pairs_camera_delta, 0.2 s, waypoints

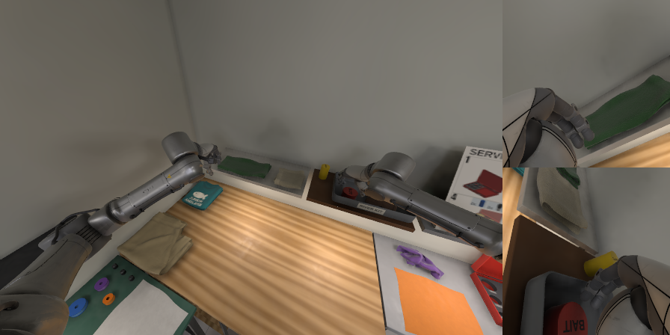R 421 88 702, 35 65 68, -47 -51 72, 68, tips 12 9 134, 26 93 136, 7 92 135, -11 43 71. L -154 -3 697, 6 65 76, -21 75 -62, 45, tips 14 -20 134, 25 -81 135, 6 -81 135, -11 -82 132. Base. Head 8 35. Camera 862, 0 -82 -58

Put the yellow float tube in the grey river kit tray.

R: position x=-2 y=-20 z=-8 rotation rx=-0.1 ry=-0.8 rz=-0.6 grip=+1 thumb thumb_x=+0 thumb_y=+1 thumb_z=+0 index index_x=+0 index_y=+0 index_z=+0 middle middle_x=+0 middle_y=+0 middle_z=+0 ring ring_x=+0 ring_y=+0 ring_z=-1 | L: position x=+0 y=+0 z=+0 grip=-1 thumb thumb_x=+0 thumb_y=+0 thumb_z=+0 index index_x=+0 index_y=+0 index_z=+0 middle middle_x=+0 middle_y=-1 middle_z=+0 | head pan=-0.1 tilt=+0.1
